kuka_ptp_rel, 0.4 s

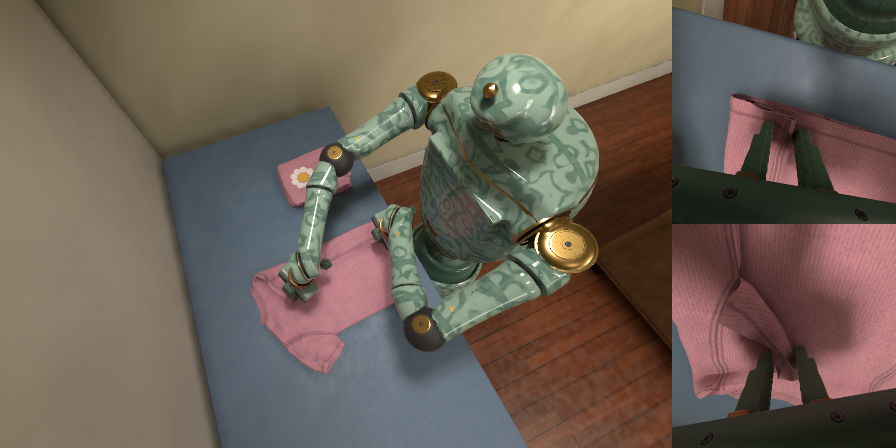R joints 89 -2 -100 54 93 -81 62, 625 7 30, 29 -3 -96, -37 92 -14, 24. L joints 81 9 -104 118 83 -85 140, 298 -64 22, 2 -26 -97, -3 97 -26, 24. Torso joints 272. Base. Camera 584 297 971, -16 -43 -89, -92 39 -2

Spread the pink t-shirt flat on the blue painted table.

R: PTP_REL {A1 0.36, A2 -0.73, A3 0.20, A4 -0.31, A5 0.43, A6 -0.69, A7 0.45}
L: PTP_REL {A1 0.55, A2 0.90, A3 0.24, A4 0.82, A5 0.49, A6 0.00, A7 -0.24}
